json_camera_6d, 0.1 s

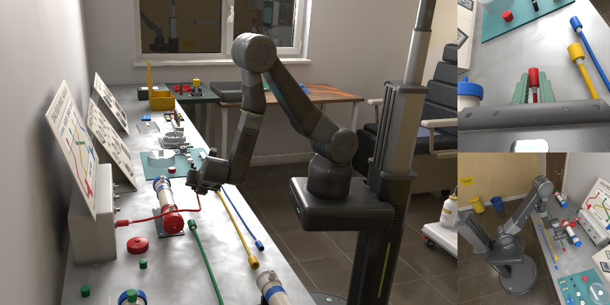R -111 121 1391, -29 30 91, 95 21 24, 16. Base. Camera 663, 3 -93 -36
{"arm": {"position": [-0.111, 0.121, 1.391], "rotation": [0.117, -0.929, 0.350, 0.948, 0.210, 0.238], "gripper": 0.016}, "base": [0.000, 0.000, 0.000]}

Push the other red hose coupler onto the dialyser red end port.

{"arm": {"position": [-0.111, 0.119, 1.374], "rotation": [0.123, -0.928, 0.352, 0.946, 0.217, 0.240], "gripper": 0.000}, "base": [0.000, 0.000, 0.000]}
